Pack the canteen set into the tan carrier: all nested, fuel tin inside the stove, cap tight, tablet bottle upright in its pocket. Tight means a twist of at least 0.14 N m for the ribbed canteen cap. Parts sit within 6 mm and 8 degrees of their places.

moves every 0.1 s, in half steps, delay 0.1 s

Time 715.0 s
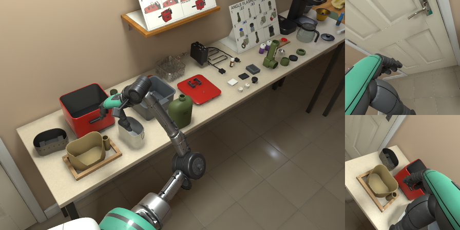C545 R456697435500600500412500548096t515488623i521606624m504606625r487607622l472604602e522717405 L355696360499600501587501451096t515512623i521394624m504394625r487393622l472396602e365682269

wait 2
R500502500e509494495 L500502500e500496498
Re515488490 Le501490496
Re522482487 Le501484492
Re526478483 L500502498e499482492
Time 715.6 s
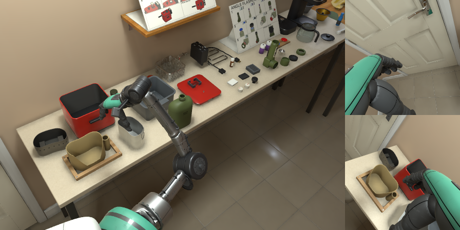C545 R456697435500600500412500548096t515488623i521606624m504606625r487607622l472604602e523716404 L355696360499600501587501451096t515512623i521394624m504394625r487393622l472396602e365681269

Re529474479 Le499480490
Re531470478 Le501476490
Re531468478 Le503474490
Re529468479 L500500500e503474490
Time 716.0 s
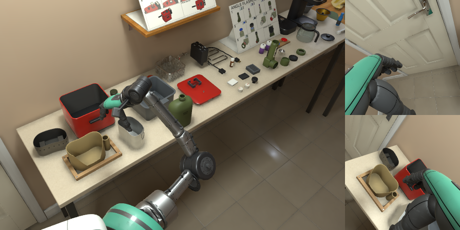C545 R456697435500600500412500548096t515488623i521606624m504606625r487607622l472604602e529710400 L355697360499600501587501451096t515512623i521394624m504394625r487393622l472396602e365677267

Re525470481 Le501476492
Re525466481 Le503472490
Re525466481 Le503472490
R500500498e518472484 L500500498e501480492
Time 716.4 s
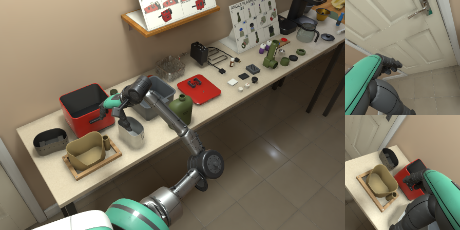C545 R456697435500600500412500548096t515488623i521606624m504606625r487607622l472604602e535703396 L355696360499600501587501451096t515512623i521394624m504394625r487393622l472396602e366671265

Re514478488 Le501484494
Re511484491 L500500500e502486496
R500498500e507490495 L500498500e502490498
hold
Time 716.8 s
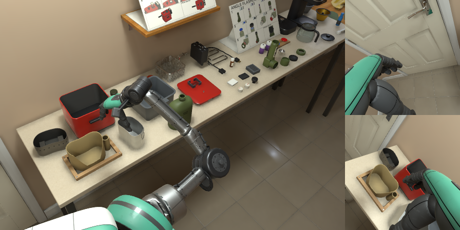C545 R456697435500600500412500548096t515488623i521606624m504606625r487607622l472604602e538698393 L355696360499600501587501451096t515512623i521394624m504394625r487393622l472396602e366667264

R500498500
hold
hold
hold
B500499500
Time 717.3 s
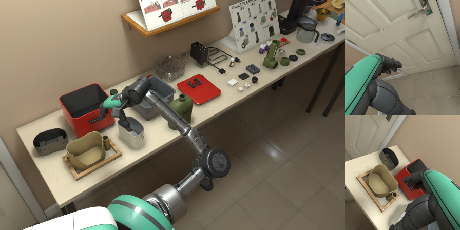C545 R456697435500600500412500548096t515488623i521606624m504606625r487607622l472604602e538698393 L355696360499600501587501451096t515512623i521394624m504394625r487393622l472396602e366666264

B501495499
B502489499
R501500504 B502484498
B503478497
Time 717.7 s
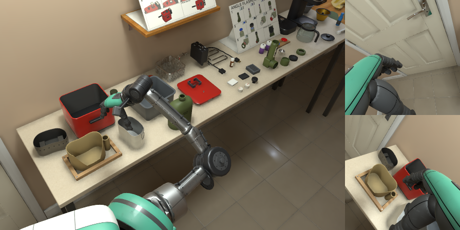C545 R457696437500600500412500548096t515488623i521606624m504606625r487607622l472604602e539698395 L356696362500600501587501451096t515512623i521394624m504394625r487393622l472396602e367666266

B504473497
B505467497
B505463496
B505459495
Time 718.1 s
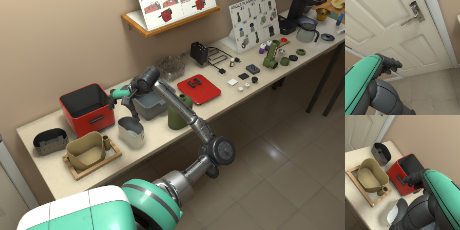C545 R463697449500600500413500549096t515488623i521606624m504606625r487607622l472604602e544698405 L361696375500600501587501450096t515512623i521394624m504394625r487393622l472396602e371666277

B506455494
B507450494
B507447493
L501500504 B507445493
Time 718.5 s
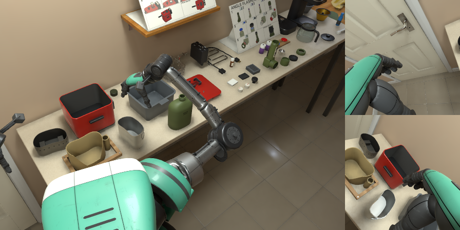C545 R473696468500600500414500551096t515488623i521606624m504606625r487607622l472604602e553698421 L370696395500600501586501449096t515512623i521394624m504394625r487393622l472396602e378666296

B508442493
B509440493
B509438493
B508438493
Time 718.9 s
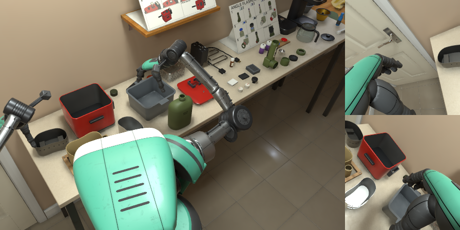C545 R486697491500600500415500552096t515488623i521606624m504606625r487607622l472604602e565698443 L382696421499600501585501447096t515512623i521394624m504394625r487393622l472396602e387666321

B508437492
B509437492
B509437492
B508439493
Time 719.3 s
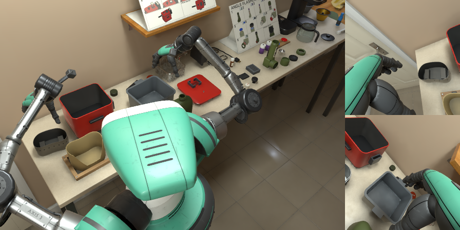C545 R501697516500600500416500554096t515488623i521606624m504606625r487607622l472604602e578698465 L395696448499600501583501445096t515512623i521394624m504394625r487393622l472396602e398666348

B508441493
B508443493
B508445493
B507448494
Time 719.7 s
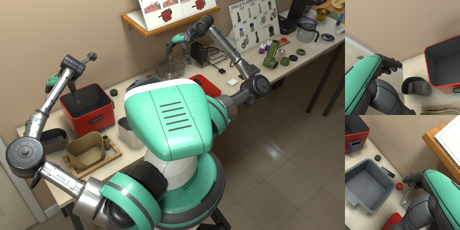C545 R515697539500600500417500556096t515488623i521606624m504606625r487607622l472604602e591698487 L408696473499600501582501443096t515512623i521394624m504394625r487393622l472396602e409666373

B507452495
B506456495
B505460495
B505465496
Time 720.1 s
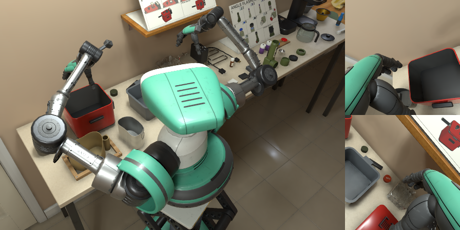C545 R526697557500600500418500557096t515488623i521606624m504606625r487607622l472604602e602698504 L418696493499600501581501442096t515512623i521394624m504394625r487393622l472396602e418666394

B504470496
B504475497
B503480497
B502485498
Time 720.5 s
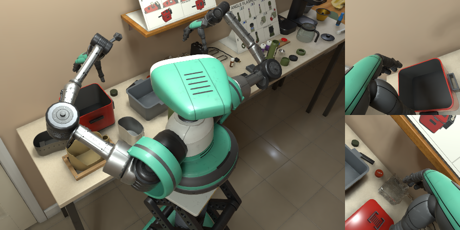C545 R534697568500600500419500558096t515488623i521606624m504606625r487607622l472604602e610698515 L425696505499600501581501441096t515512623i521394624m504394625r487393622l472396602e424666407

B501491499
hold
hold
L493502493m500501500r500501500
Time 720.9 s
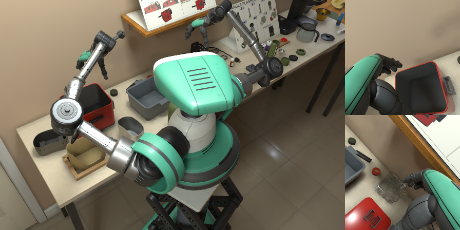C545 R536697571500600500419500558096t515488623i521606624m504606625r487607622l472604602e612698519 L427696508499600501581501441096t515512623i521394624m504394625r487393622l472396602e426666411

L477518487502506500500t500494501i500506501m500506500r500506500l500504502
L460536481502514502500t500489501i500511501m500512500r500512500l500509504
L445550471502518502500t500489501i500512501m500512500r500512500
L436554466504520502500t500488500i500512500m500512500r500512500l500504502
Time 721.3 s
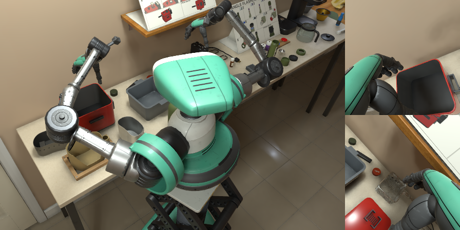C545 R536697570500600500419500558096t515488623i521606624m504606625r487607622l472604602e612698518 L421701505498600502577502436086t515504624i521403626m504402625r488402622l472402605e423669407

L430556463506522503500t500488500i500511500m500512500r500512500l501505503
L430558461504522502500t500488500i500511500m500512500r500512500l501510503e480536435
L432558463504522502500t500487500i500511500m500512500r500512500l500515503
L434558465504522502500t500489500i500512500m500512500r500512500l500515501
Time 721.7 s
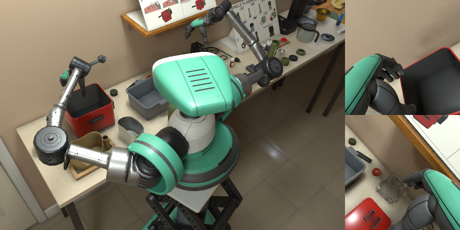C545 R535697570500600500419500558096t515488623i521606624m504606625r487607622l472604602e612698518 L406713497497600505565506425058t515490624i521417626m504417625r488417622l473411609e418678393

L434558465505522505500t500490500i500512500m500512500r500512500l500512500
L432556463505522505500t500491500i500506500m500505500r500505500l500509500
L432558463504520502500t500498500i500504500m500504500r500504500l500505500
L432560465504520502500t500497500i500502500m500502500l500503500
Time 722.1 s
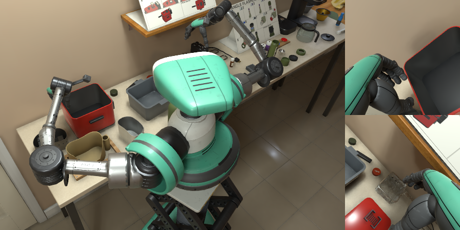C545 R535697570500600500419500558096t515488623i521606624m504606625r487607622l472604602e612698518 L393724491495600508554509416035t515479624i521429626m504429625r488429622l472425609e416686382

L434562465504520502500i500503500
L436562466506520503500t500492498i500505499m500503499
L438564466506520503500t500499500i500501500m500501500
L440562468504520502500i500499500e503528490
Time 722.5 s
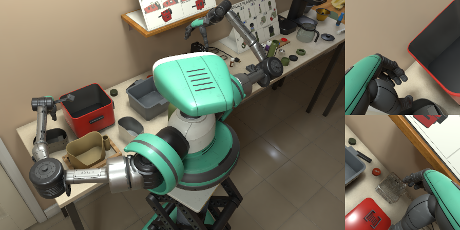C545 R535697570500600500419500558096t515488623i521606624m504606625r487607622l472604602e612698518 L377739483495599512539513409026t515474624i521433625m504432625r488430622l472428609e416694375

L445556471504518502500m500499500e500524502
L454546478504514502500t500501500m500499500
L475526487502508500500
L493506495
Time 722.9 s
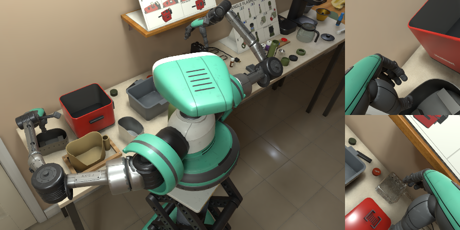C545 R535697570500600500419500558096t515488623i521606624m504606625r487607622l472604602e612698519 L367750478496599515528516405030t515476624i521431625m504431625r488430622l472428609e417700375

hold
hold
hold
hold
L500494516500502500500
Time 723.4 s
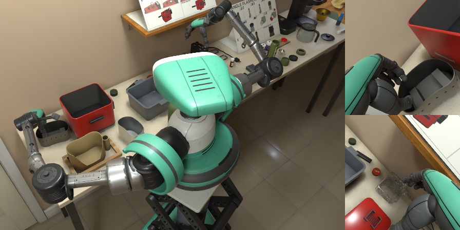C545 R535697570500600500419500558096t515488623i521606624m504606625r487607622l472604602e612698519 L367750477496599515527516405030t515476624i521431625m504431625r488430622l472428609e417701375

L502490534
L503492553502504500500
L504496561502504502500
L503500557
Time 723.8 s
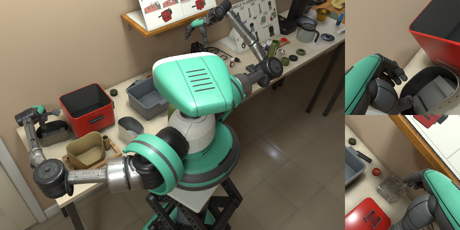C545 R535697570500600500419500558096t515488623i521606624m504606625r487607622l472604602e612698519 L367749484496599516526516405030t515476624i521431625m504431625r488430622l472428609e416701381

L502500547500502500500
L501500524502502500500
L501498508
hold
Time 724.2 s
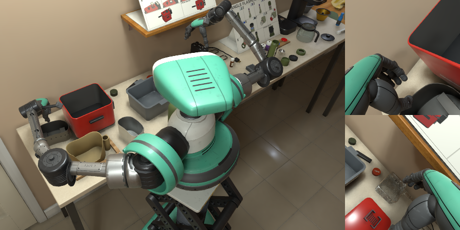C545 R535697570500600500419500558096t515488623i521606624m504606625r487607622l472604602e612698519 L367749493497599516524516404030t515476624i521431625m504431625r488430622l472428609e416702390

hold
L500524498
L500546498498500500500
L500556498
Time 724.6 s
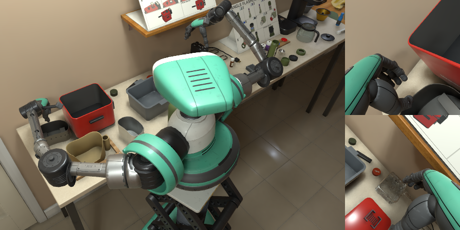C545 R535697570500600500419500558096t515488623i521606624m504606625r487607622l472604602e612698519 L367750494496598517524518404030t515476624i521431625m504431625r488430622l472428609e416703390

L498550500t500498500i500503500m500502500r500503500l500503500
L500542500t500496500i500505500m500505500r500505500l500505500e503512506
L500530500t500496500i500505500r500505500l500505500
L500514500t500496500i500505500m500505500r500505500l500505500
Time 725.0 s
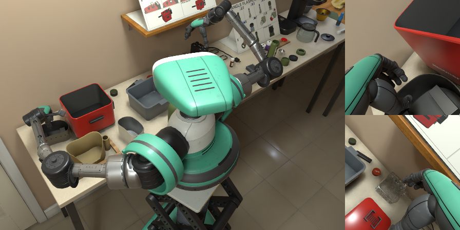C545 R535697570500600500419500558096t515488623i521606624m504606625r487607622l472604602e612698519 L367761493496599516524516404026t515474624i521434626m504433625r488433622l472431609e417707392

Lt500496500i500505500m500505500r500505500l500505500
Li500505500m500505500r500505500l500505500
Lt500497500i500506500m500505500r500505500l500505500
L500500498t500496500i500506500m500505500r500505500l500506500
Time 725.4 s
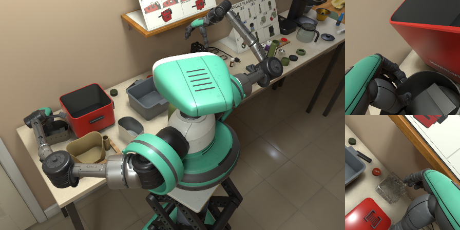C545 R535697570500600500419500558096t515488623i521606624m504606625r487607622l472604602e612698519 L367763494496599516524517404015t515469624i521440626m504439625r488439622l472437609e417708392

Li500506500m500505500r500505500l500506500
Lt500496500i500506500m500505500r500505500l500506500
Lt500496500m500505500r500505500l501505500
Lt500496500i500501499m500505500r500504500
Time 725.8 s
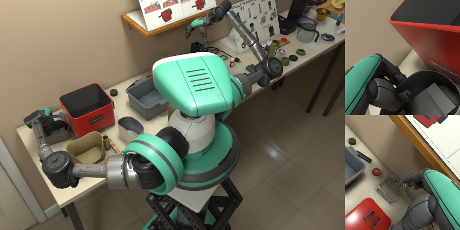C545 R535697570500600500419500558096t515488623i521606624m504606625r487607622l472604602e612698519 L367763493496599516524517404005t515466624i521446626m504445625r488445622l472444609e417708392

L500496500t500499500i500501499m500501500r500503500
L500480500t501488496i499509497m500502498r500505500l500504500
L500460500t502477490i499517494m500504497
L500434500t503469485i498521491m500507496
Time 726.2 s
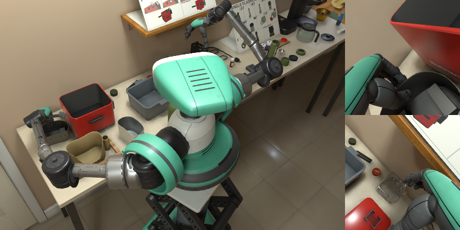C545 R535697570500600500419500558096t515488623i521606624m504606625r487607622l472604602e612698519 L367762493496599516524516404000t516463624i521447626m504449625r488450622l473448610e417707392

L500412502r501505497
L500396502t503468484m501508496r502508496
L500388500t504468484i496519490r501506497e497452496
L502386500i497520490m501507497r501503499e498448498
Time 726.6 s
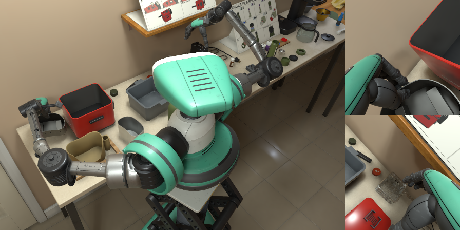C545 R535697570500600500419500558096t515488623i521606624m504606625r487607622l472604602e612698519 L367745494496599516524517404000t515462624i522450626m504450624r488453621l472451609e416701390

L507392495500502500500e499454496
L532418474500508500500e499468464
L557446451500516500500e498482433
L573472437500532498500e502498424
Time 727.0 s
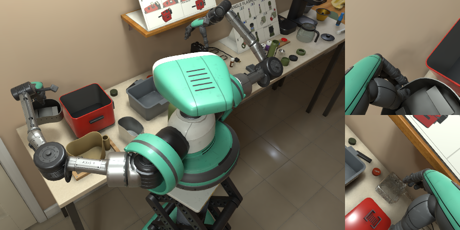C545 R535697571500600500419500558096t515488623i521606624m504606625r487607622l472604602e612698518 L370724491496599516521517404000t516462624i522450626m504451624r488453622l472451609e416691387

L579490431498548498500
L572504439500560498500
L563512448500566498500
L556514453500568498500
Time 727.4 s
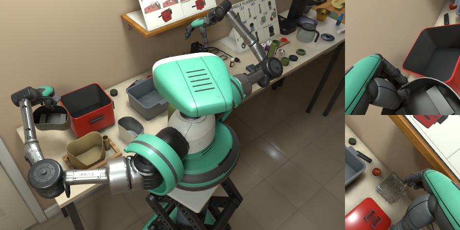C545 R535697570500600500419500558096t515488623i521606624m504606625r487607622l472604602e612698519 L385720478501599517491517402000t516462624i522450626m504451624r488453622l473451609e416693373

L554514456500570500500
L549512460500570500500e498508514
L545512463498568498500e497502524
L540510467498568498500
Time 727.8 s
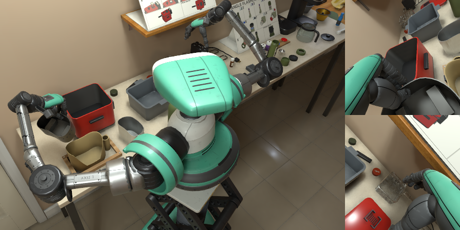C545 R535697570500600500419500558096t515488623i521606624m504606625r487607622l472604602e612698519 L397723469507599515445516418000t516462624i522450626m504451624r488453622l473451609e417696372

L538510471498570500500
L536510472500570500500
L536510472500568498500
L534510474498568498500e499498540
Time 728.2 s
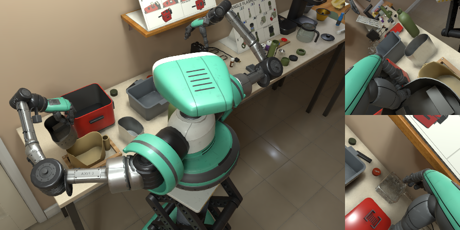C545 R535697570500600500419500558096t515488623i521606624m504606625r487607622l472604602e612698519 L405725462513599509413515454000t516462624i522450626m504451624r488453622l473451609e416697379

L531508476498568500500
L531506478500570500500
L531508480500570500500e499468536
L529508481500568500500e503426527
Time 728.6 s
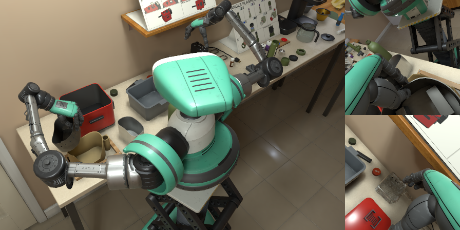C545 R535697570500600500419500558096t515488623i521606624m504606625r487607622l472604602e612698519 L412727456515599501401515500000t516462624i522450626m504451624r488453622l473451609e416697387

L527504481500568500500e509404527
L527504479500568500500e515408528
Re502498500 L527506477498566500500e518422531
L527506477498566500500e519436525
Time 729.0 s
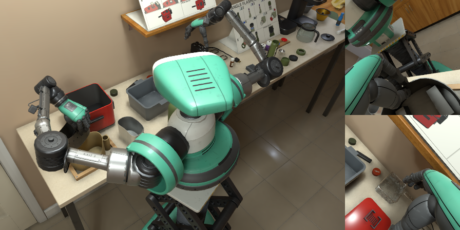C545 R535697570500600500419500558096t515488623i521606624m504606625r487607622l472604602e612697518 L417729452514599495411515543000t516462624i522450626m504451624r488453622l473451609e417680393

L527506479500564500500e517450522
L524504483500558500500e514464516
L520502486500546500500e511474511
L511502491500526500500e506486503
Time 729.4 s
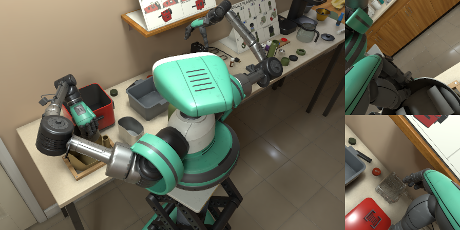C545 R535697570500600500419500558096t515488623i521606624m504606625r487607622l472604602e612698519 L423730447509599488444515582000t516462624i522450626m504451624r488453622l473451609e421669397

L504500497500510500500e502496500
Lt505468484m501507496r500502499e500500500
hold
hold
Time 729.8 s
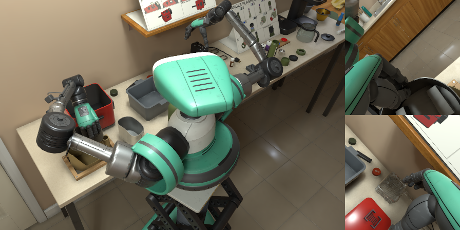C545 R535697570500600500419500558096t515488623i521606624m504606625r487607622l472604602e612698519 L425731446507599487455515588000t516462624i522450626m504451624r488453622l473451609e421668397

hold
hold
hold
hold
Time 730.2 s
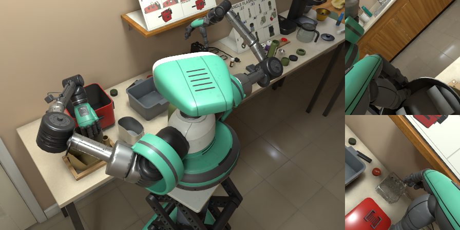C545 R535697570500600500419500558096t515488623i521606624m504606625r487607622l472604602e612698519 L425731446507599487454515588000t516462624i522450626m504451624r488453621l473451609e421668398

hold
L503504494511494509500
L505510489522490519500
L506514485527488526500e499484441
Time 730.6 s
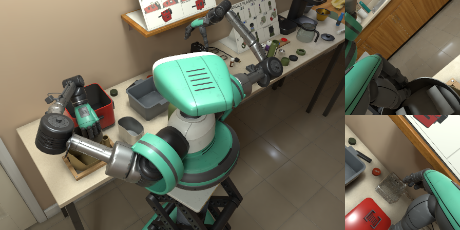C545 R535697571500600500419500558096t515488623i521606624m504606625r487607622l472604602e612698519 L425731446503600492451509587000t516462624i522450626m504451624r488453621l473451609e421667396

L506518485525488523500e501488446
L503534490518492516500e498500466
L502550496509496507500e494516487
L500560500e491524505
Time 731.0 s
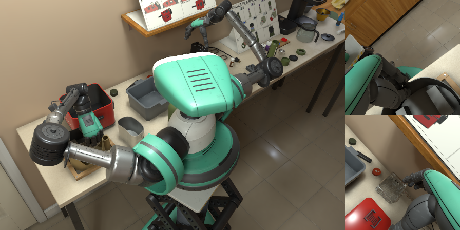C545 R535696570500600500419500558096t515488623i521606624m504606625r487607622l472604602e612698519 L425738444488599507446488583000t516462624i522450626m504451624r488453621l473451609e421665385

L500564500e493522511
L500564500
L500564498
L500558498
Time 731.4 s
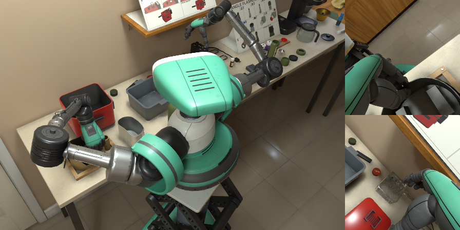C545 R535697570500600500419500558096t515488623i521606624m504606625r487607622l472604602e612698519 L425751444489599507446488583000t516462624i522450626m504451624r488453621l473451609e419670387

L502552498
L502540500e491528505
L500526500e494526497
L500512500e496518498
